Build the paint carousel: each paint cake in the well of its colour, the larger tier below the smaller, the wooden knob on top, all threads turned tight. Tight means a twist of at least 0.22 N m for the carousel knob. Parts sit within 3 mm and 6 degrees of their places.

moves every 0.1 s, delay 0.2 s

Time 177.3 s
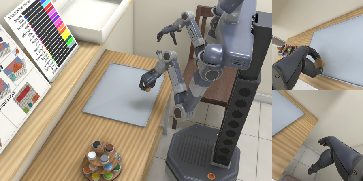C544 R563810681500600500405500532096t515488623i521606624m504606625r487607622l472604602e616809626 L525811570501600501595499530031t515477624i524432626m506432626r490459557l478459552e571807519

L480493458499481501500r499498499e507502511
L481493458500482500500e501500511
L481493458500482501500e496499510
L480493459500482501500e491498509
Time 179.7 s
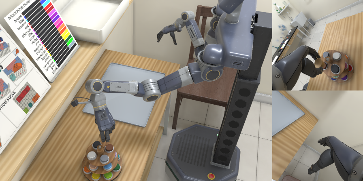C544 R562810680500600500405500532096t515488623i521606624m504606625r487607622l472604602e616809626 L469786464500600500459500591031t515477624i523432625m506432626r490457556l478458551e526767519

L498508496500498501500t499487497
L500505500
hold
hold
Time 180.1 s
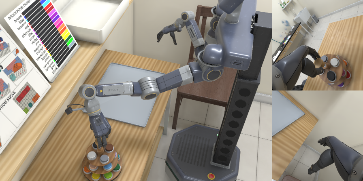C544 R562810680500600500405500532096t515488623i521606624m504606625r487607622l472604602e616809626 L466788459500600500452500588031t514478624i523432625m506432626r490457556l478458551e523757513

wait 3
L502499501
hold
L502499501
L502499501
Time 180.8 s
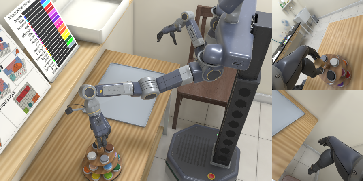C544 R562810680500600500405500532096t515488623i521606624m504606625r487607622l472604602e616809626 L466788460500600500452500588031t514478624i523432625m506432626r490457556l478458551e523758513

Lt501486497
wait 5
L501501500
L501503499
L502504499
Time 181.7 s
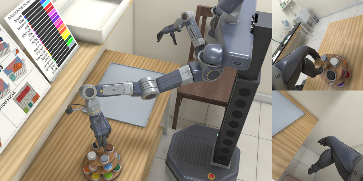C544 R562810680500600500405500532096t515488623i521606624m504606625r487607622l472604602e616809626 L466789460500600500452500588031t514478624i523432625m506432626r490457556l478458551e523758513

L502503500
L501503501
L501503501t502486497m500508497
hold
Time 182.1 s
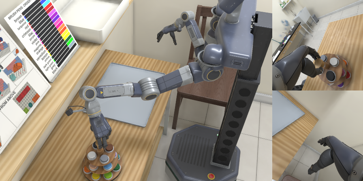C544 R562810680500600500405500532096t515488623i521606624m504606625r487607622l472604602e616809626 L466790460500600500452500588031t514478624i523432625m506432626r490457556l478458551e523758513

hold
hold
L502500500
L502501500
L501501501
